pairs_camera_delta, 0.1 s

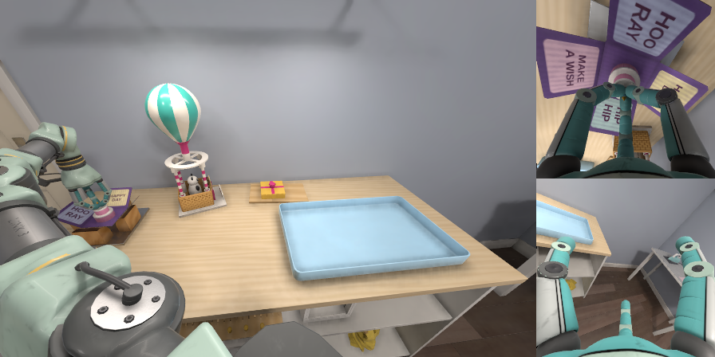R 533 256 -11, 41 -36 84, 91 20 -36, 142, tips 0 -82 147, 71 41 147, -71 41 147. L -597 90 628, 0 86 52, -82 -30 49, 1, tips 0 8 143, 8 -4 143, -7 -4 143. Base. Head 43 31. Camera 513, 0 -86 -51

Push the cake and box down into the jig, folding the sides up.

R: position x=+0 y=+0 z=+0 rotation rx=+0.1 ry=+0.0 rz=+0.0 | L: position x=+1 y=+14 z=+9 rotation rx=-0.2 ry=+0.1 rz=+0.0 grip=-1 thumb thumb_x=+0 thumb_y=-1 thumb_z=+0 index index_x=-5 index_y=+2 index_z=-3 middle middle_x=+5 middle_y=+2 middle_z=-3 | base forward=+0 left=+0 turn_left=+0.0
